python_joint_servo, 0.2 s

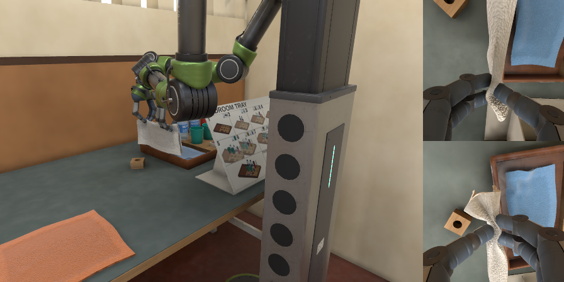R joints -20 24 75 32 -84 114, 583 11 173, 0 -8 -100, -6 -100 8, 1, tips 0 -8 142, 12 10 144, -12 10 144. L joints -19 -3 108 42 -90 111, 415 20 173, 0 -8 -100, -6 -100 8, 0, tips 0 8 142, 12 -9 144, -12 -9 144. Torso joints 773. Base. Camera -375 678 448, 63 -71 -31, -75 -66 0
right.servo_j([-0.345, 0.411, 1.314, 0.564, -1.470, 1.986])
right.gripper.move(0.001)
right.move_thumb(0.000, -0.008, 0.142)
right.move_index(0.012, 0.010, 0.144)
right.move_middle(-0.012, 0.010, 0.144)
left.servo_j([-0.326, -0.059, 1.891, 0.740, -1.574, 1.938])
left.gripper.move(0.000)
left.move_thumb(0.000, 0.008, 0.142)
left.move_index(0.012, -0.009, 0.144)
left.move_middle(-0.012, -0.009, 0.144)
torso.move(0.773)
base.move(0.000, 0.000, 0.000)

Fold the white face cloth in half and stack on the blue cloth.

right.servo_j([-0.302, 0.421, 1.308, 0.498, -1.545, 1.932])
right.gripper.move(0.000)
right.move_thumb(0.000, 0.006, 0.135)
right.move_index(0.012, -0.002, 0.139)
right.move_middle(-0.012, -0.002, 0.139)
left.servo_j([-0.392, -0.027, 1.831, 0.793, -1.450, 1.983])
left.move_thumb(0.000, -0.006, 0.134)
left.move_index(0.012, 0.003, 0.139)
left.move_middle(-0.012, 0.003, 0.139)
